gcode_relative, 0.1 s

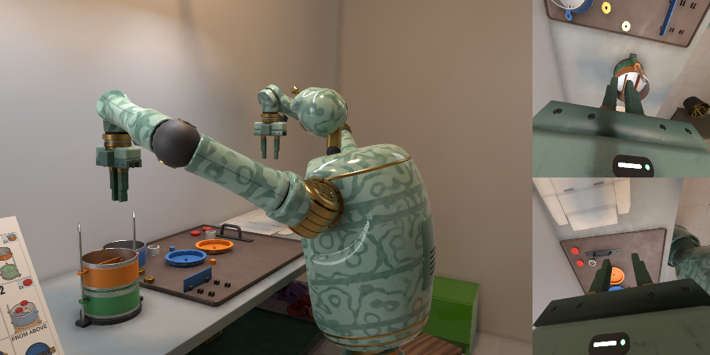R 464 -354 308, -1 0 -100, -100 -1 1, 36. L 575 307 257, 0 0 -100, -99 16 0, 14. Base. Camera -193 1156 462, 40 -90 -14, -91 -41 1

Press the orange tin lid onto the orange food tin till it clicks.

M100 (base) -0.4 -22.7 -1.2
